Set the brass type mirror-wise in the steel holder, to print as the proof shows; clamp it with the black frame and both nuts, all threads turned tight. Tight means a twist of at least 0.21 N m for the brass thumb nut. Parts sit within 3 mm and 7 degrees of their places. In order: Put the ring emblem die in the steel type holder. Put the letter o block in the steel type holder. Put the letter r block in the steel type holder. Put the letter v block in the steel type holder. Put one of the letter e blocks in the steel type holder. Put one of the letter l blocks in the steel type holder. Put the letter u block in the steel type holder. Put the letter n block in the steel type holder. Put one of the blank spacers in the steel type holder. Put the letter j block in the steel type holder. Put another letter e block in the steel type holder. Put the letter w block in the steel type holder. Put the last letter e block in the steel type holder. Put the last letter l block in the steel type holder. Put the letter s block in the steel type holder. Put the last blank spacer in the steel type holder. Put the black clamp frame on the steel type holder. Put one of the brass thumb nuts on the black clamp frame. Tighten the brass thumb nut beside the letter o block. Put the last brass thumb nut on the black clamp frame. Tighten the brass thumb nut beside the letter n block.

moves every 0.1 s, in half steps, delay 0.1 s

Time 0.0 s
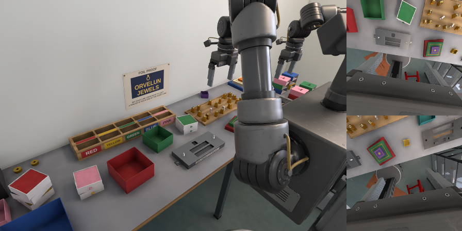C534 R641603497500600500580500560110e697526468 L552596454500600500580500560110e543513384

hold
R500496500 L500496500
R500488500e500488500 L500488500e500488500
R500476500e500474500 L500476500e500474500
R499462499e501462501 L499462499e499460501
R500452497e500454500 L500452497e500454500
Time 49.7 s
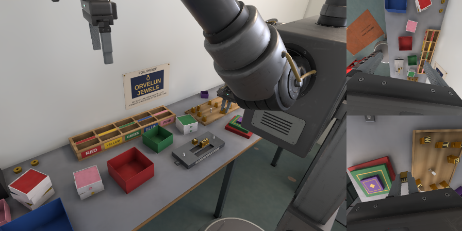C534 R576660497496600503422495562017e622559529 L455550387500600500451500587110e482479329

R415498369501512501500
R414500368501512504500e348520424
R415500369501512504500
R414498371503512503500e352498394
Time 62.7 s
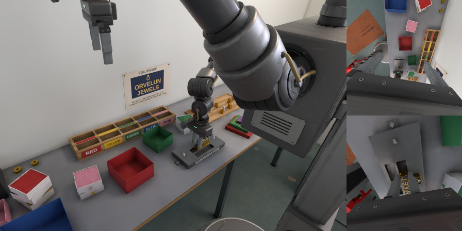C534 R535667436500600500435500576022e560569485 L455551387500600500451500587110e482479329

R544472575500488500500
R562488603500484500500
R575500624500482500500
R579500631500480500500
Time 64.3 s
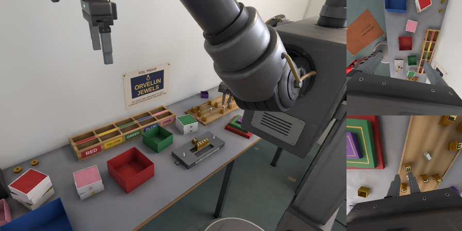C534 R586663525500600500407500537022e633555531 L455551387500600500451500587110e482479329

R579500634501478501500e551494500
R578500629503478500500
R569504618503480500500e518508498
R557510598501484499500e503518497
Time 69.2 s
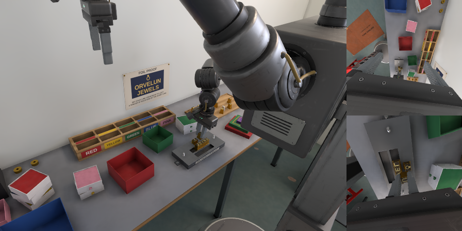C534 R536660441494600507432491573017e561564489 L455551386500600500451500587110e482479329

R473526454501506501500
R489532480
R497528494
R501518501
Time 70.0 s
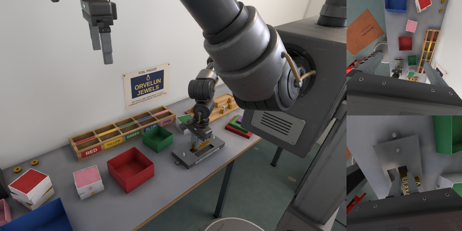C534 R531667433494599508435490575017e556570477 L455551387500600500451500587110e482479329

hold
R500504500
R501508499
R503510497
R503508497500502500500
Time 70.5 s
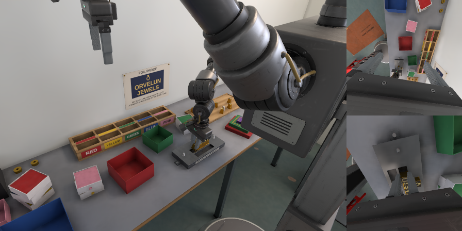C534 R531668432494599508435490575017e556571476 L455551387500600500451500587110e482479329

R501510501494502494500
R501514504489500492500
R503516506486500489500
R501512504490500493500
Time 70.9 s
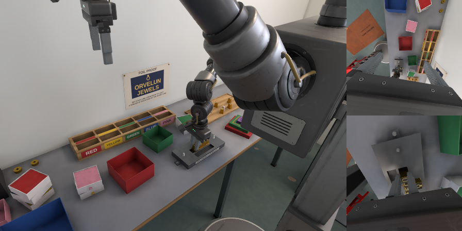C534 R531670433497600504435495576017e557572477 L455551387500600500451500587110e482479329

R503506503
hold
R500500500500500500500
hold
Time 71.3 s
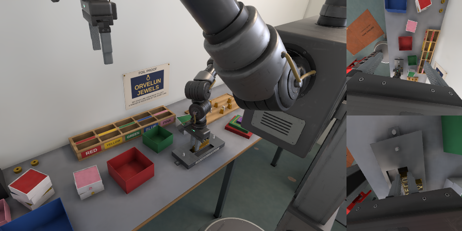C534 R531671433500600500435499576017e558573479 L455551387500600500451500587110e482479329

hold
R500500500500500500510
R500500500500500500505
hold
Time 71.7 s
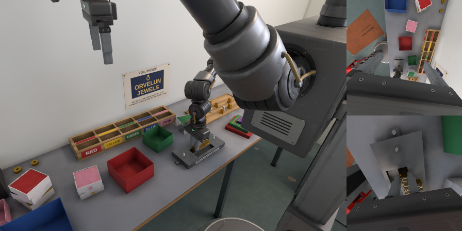C534 R531671433500600500435500576027e558573479 L455551387500600500451500587110e482479329

hold
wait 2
R501492501
R501478501
R503456511500498500500
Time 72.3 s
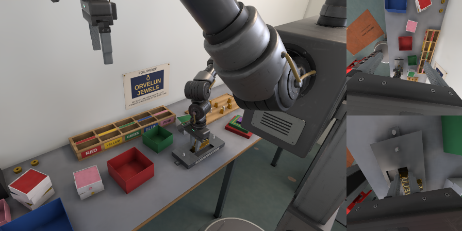C534 R531671433500600500435500576022e558573479 L455551387500600500451500587110e482479329

R509436528500494500500
R519438561500490500500e523442562
R531460594500484500500e543452582
R539484623499480499500e564464597
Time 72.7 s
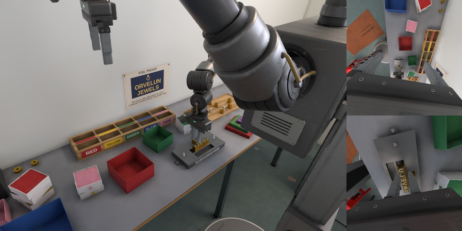C534 R533661438500600500433500574022e560565486 L455551386500600500451500587110e482479329

R545498637499476499500
R547500644500474500500
R545500642500474500500
R545500645500474500500e590470577
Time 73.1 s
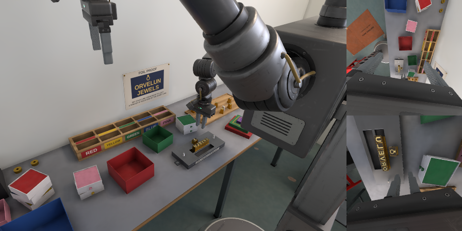C534 R540659463500600500422500563022e574560505 L455551387500600500451500587110e482479329

R545500642500476500500e591474567
R545498645500474500500e587476557
R545500645500474500500e584480549
R545500645500474500500e574478539
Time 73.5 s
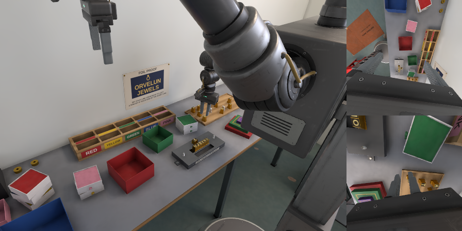C534 R550659495500600499412500547022e595553521 L455550387500600500451500587110e482479329

R547500644501474501500
R545498642501474501500
R545500642503474500500e558502521
R542506637501476499500
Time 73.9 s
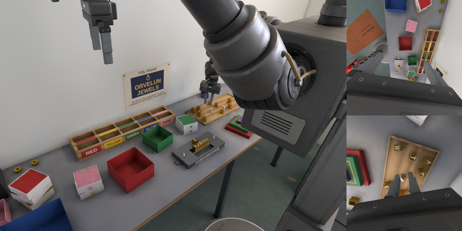C534 R557659519500600500406500533022e605551525 L455551387500600500451500587110e482479329

R538522618500480500500
R528532592500484500500e511534500
R517536556501490501500e507540499
R507528524
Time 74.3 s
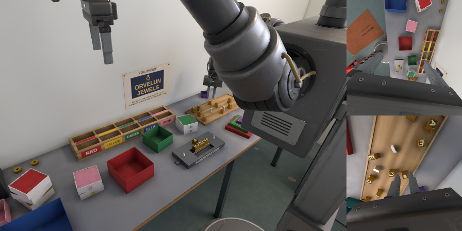C534 R565662543500600499402500520022e611555527 L455550387500600500451500587110e482479329

R501514507503498500500
hold
hold
R501500499
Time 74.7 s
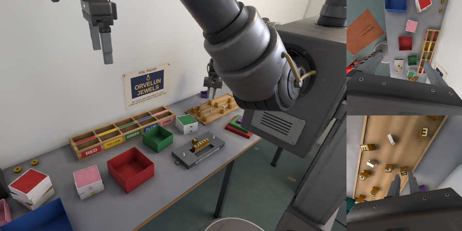C534 R566666546500600500402500517022e611558527 L455551387500600500451500587110e482479329

hold
hold
hold
hold
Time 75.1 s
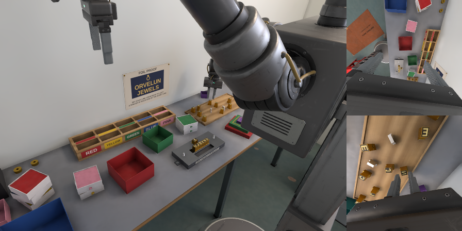C534 R566666546500600501402500518022e611558527 L455551387500600500451500587110e482479329

R500514500
R501528501
R503538500
R501534501
R500522500
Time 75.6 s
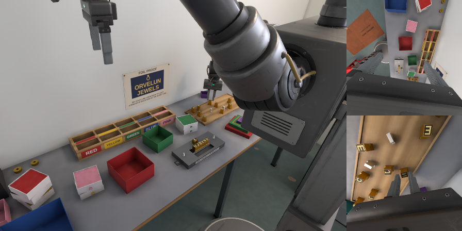C534 R566671546500600501402500518022e610563526 L455551387500600500451500587110e482479329

R500510500500500500478
hold
hold
hold
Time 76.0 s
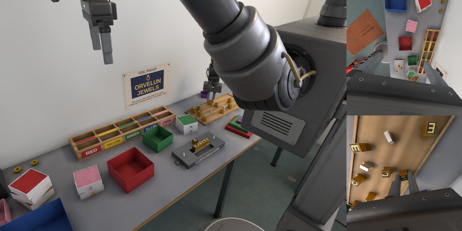C534 R566673546500600500402500517017e609564525 L455551387500600500451500587110e482479329

R500496500
R500484500
R499466499
R497430492500496500500
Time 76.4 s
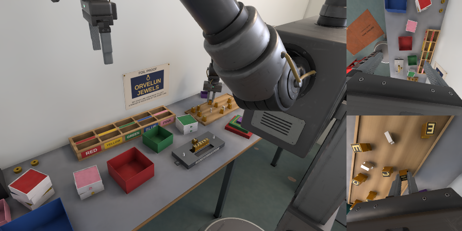C534 R566671546500600501402500518017e610563525 L455551387500600500451500587110e482479329

R493406476499488499500
R484414445499468499500
R471442410499446499500
R461474380499426496500e459464488
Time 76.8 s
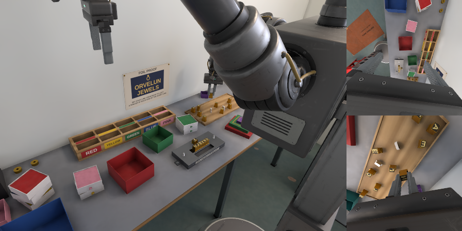C534 R564656539500600500400500504017e613553528 L455550387500600500451500587110e482479329

R454490362500416494500e433474479
R452498355501414496500e425490474
R453500353501412496500e422510468
R452498355500412497500
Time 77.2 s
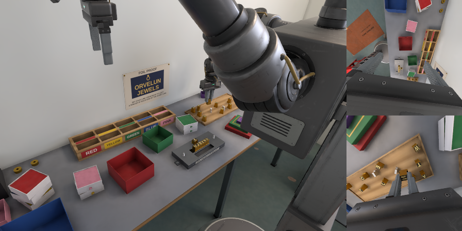C534 R555654513503600502413503451017e603548524 L455551387500600500451500587110e482480330

R455502355501412499500
R452500355501412499500
R449498352503410497500
R449498355504412499500
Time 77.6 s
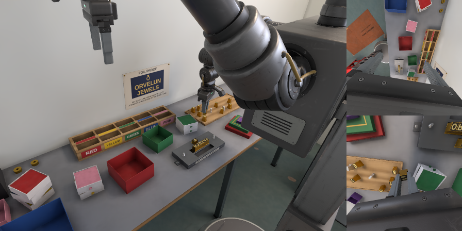C534 R546654485502600505456505410017e585549515 L455550387500600500451500587110e482479329

R451500353503412500500e393498398
R451500353503412500500e401494392
R451500356503412500500e410498383
R452500360504414501500e428522393
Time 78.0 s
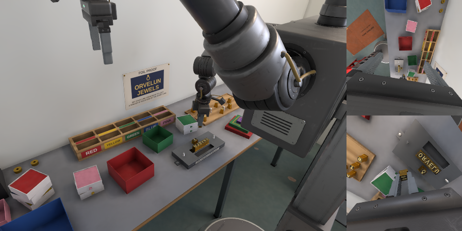C534 R536654453499600508521508403017e560549490 L455551387500600500451500587110e482479329

R455504366503418503500e447546406
R465532393501436501500e464564423
R474556427500456503500e481574442
R487564462499476501500e497574469
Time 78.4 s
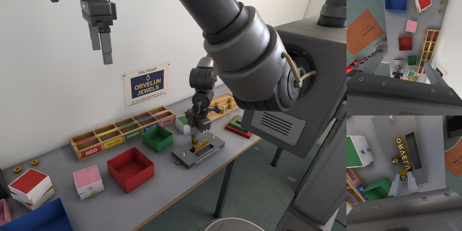C534 R528660432494599508561510421017e552559474 L455551386500600500451500587110e482479329

R497550486e506556489
R500530500500498500500e506532497
hold
hold
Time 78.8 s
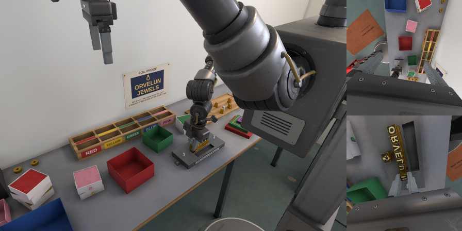C534 R528667430493599508565510424017e553567472 L455551387500600500451500587110e482479329

R501498499
hold
hold
hold
R503502503
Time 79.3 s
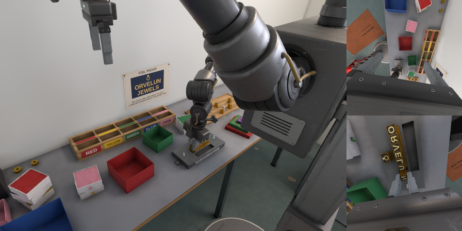C534 R528667430493599508564510424017e553567472 L455551387500600500451500587110e482479329

R503504503
R503506503
R501506501
R503504500
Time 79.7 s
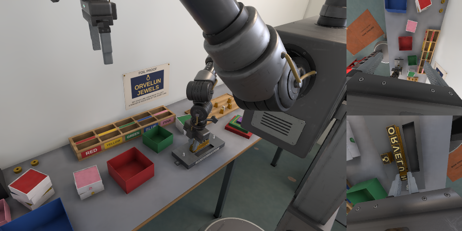C534 R528668430493599508564510424017e553568473 L455551387500600500451500587110e482479329

R501506499
R501510499496500496500
R499514501489500492500
R499514501486500489500
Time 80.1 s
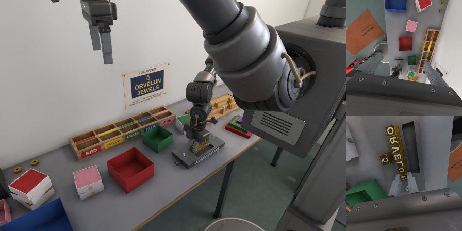C534 R528670430496600505565506424017e554569473 L455551387500600500451500587110e482479329

R499512501489500492500e511520514
R500506500e509516508
hold
hold
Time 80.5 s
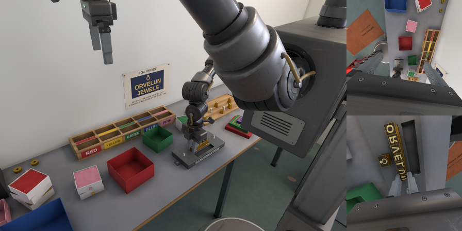C534 R528671430500600500565500424017e556572475 L455550387500600500451500587110e482479329

hold
hold
R500500500500500500510
R500500500500500500505
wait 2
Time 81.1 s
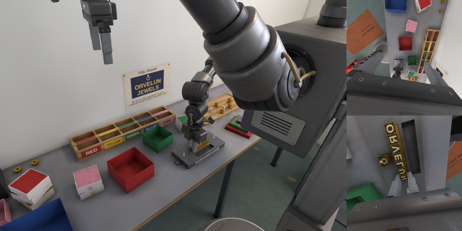C534 R528671430500600500565500424027e556572475 L455551387500600500451500587110e482479329

R501492501
R501478501
R506464508
R513454524
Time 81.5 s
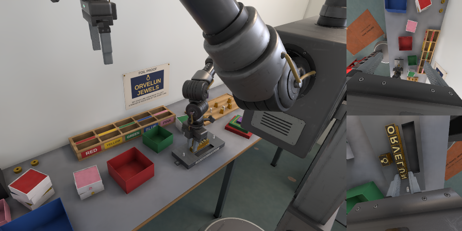C534 R528669431500600500565500424022e556571476 L455551387500600500451500587110e482479329

R529460551500502500500
R547476583500504500500
R565494608499506499500
R572500624
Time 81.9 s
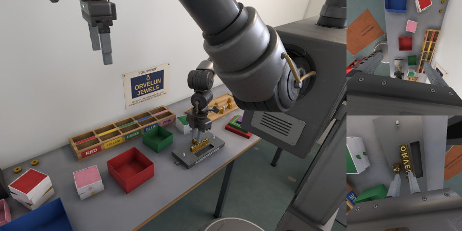C534 R534662442499600500563501423022e560565486 L455551386500600500451500587110e482479329

R575502629500506500500
R576500631
R573500628501506499500
R573498628
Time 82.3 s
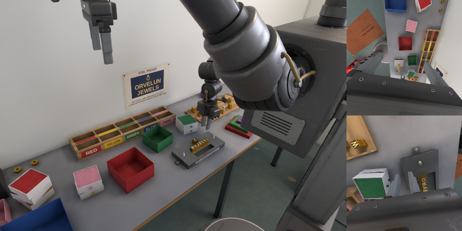C534 R550662470499600500560500420022e582562511 L455551387500600500451500587110e482479329

R575500629500506500500e615478574
R575500629500506500500e619474567
R576500631500506500500e615474554
R576500628500506500500
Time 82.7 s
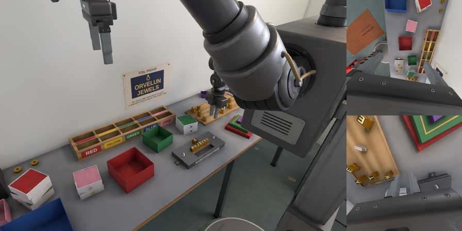C534 R564663495500600500558500418022e604558524 L455551387500600500451500587110e482479329

R573500628500506500500
R573500628500506500500
R569504621
R560508607500504500500
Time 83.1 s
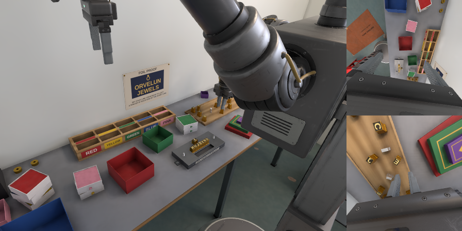C534 R577663516500600500555500416022e620555529 L455551387500600500451500587110e482479329

R545512580e555514504
R530514549501502499500
R514512523
hold
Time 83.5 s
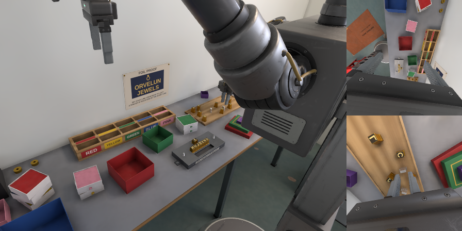C534 R585665531500600500554500416022e632557531 L455550387500600500451500587110e481479329

hold
hold
hold
hold
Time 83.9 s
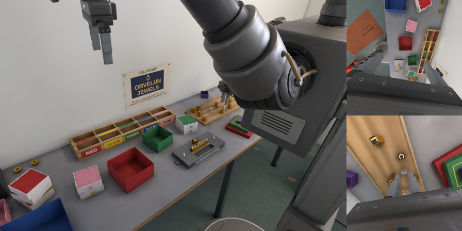C534 R585665531500600500553500415022e632557531 L455551387500600500451500587110e481479329

R500516500
R499530499
R500540500
R499538501
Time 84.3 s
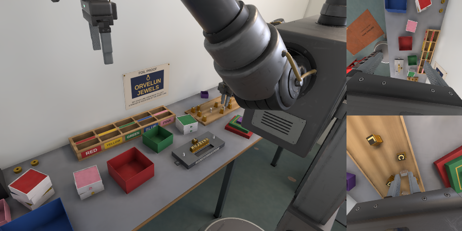C534 R585670531500600500553500415022e631560530 L455551387500600500451500587110e481479329

R500526500
R499510499501500501478
hold
hold
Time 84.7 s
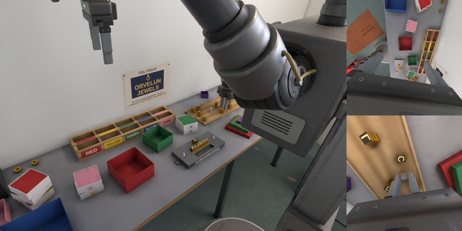C534 R585673531500600500553500415017e630562530 L455551387500600500451500587110e481479329

hold
R501498501
R501486501
R500468500
R497444494
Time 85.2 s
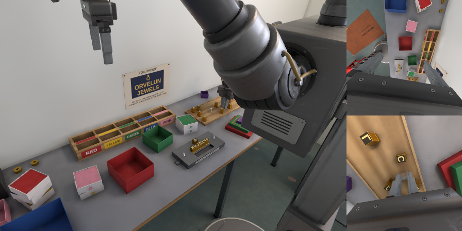C534 R585672531500600501553501415017e631561530 L455551387500600500451500587110e481479329

R494430483
R484444456500498500500
R472472425500496500500
R462492393501494501500
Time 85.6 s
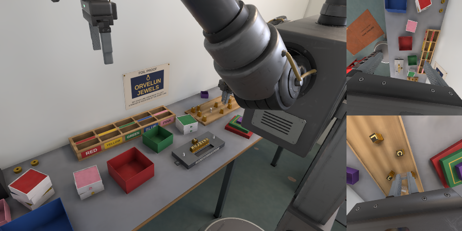C534 R583661528499600501554501416017e633555531 L455550387500600500451500587110e481479329

R455498375503494503500e431510491
R451500365503494503500
R449500363503494503500
R448500359503494503500
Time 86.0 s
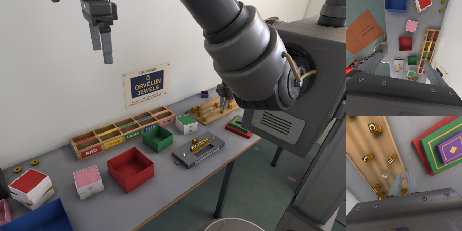C534 R574661502498600503557504418017e616558528 L455551387500600500451500587110e482479329

R451500359503494503500
R449500360503494503500
R451500362504494501500e359522423
R449500360504494501500e356520407
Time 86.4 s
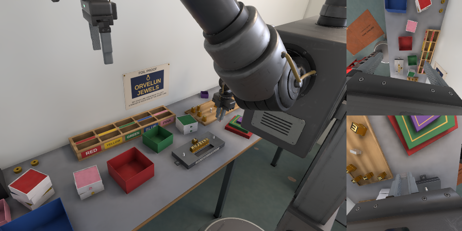C534 R565661475496600505560507420017e591564517 L455551387500600500451500587110e482479329

R451500362503494503500e359504390
R455500372503494503500e373494384
R459502384e394494388
R471512418501496501500
